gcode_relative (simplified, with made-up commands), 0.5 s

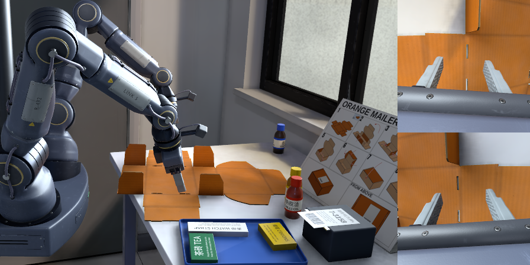R 445 -96 869, 26 37 -89, 8 -93 -36, 69. L 444 199 867, 26 -37 -89, -7 -93 36, 64. Base. Camera 389 -1244 1328, 8 96 -28, 100 -7 5

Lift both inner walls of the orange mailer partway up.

T1 G91 G1 X-52.5 Y-50.7 Z-0.1 A-15.0 B11.8 C1.3 S102.6
T2 G91 G1 X-52.1 Y51.2 Z-0.5 A14.7 B11.8 C-1.7 S103.2
